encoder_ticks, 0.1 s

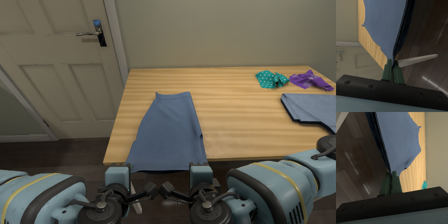R joints 100 25 -105 136 11 -107 17, 427 -77 843, 80 0 -60, 60 1 80, 4. L joints 91 35 -98 141 5 -106 8, 425 119 842, 80 2 -60, -60 0 -80, 4. Torso joints 378. Base. Head 0 43. Camera 208 0 1285, 73 0 -68, 0 -100 0
3181,2335,853,3599,2172,828,2240,4,3081,2444,934,3649,2101,840,2134,4,378,0,0,2048,2048,2537

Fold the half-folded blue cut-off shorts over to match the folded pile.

3189,2335,932,3633,2308,801,2229,0,3094,2437,1004,3680,2237,806,2123,0,379,0,0,2048,2048,2538
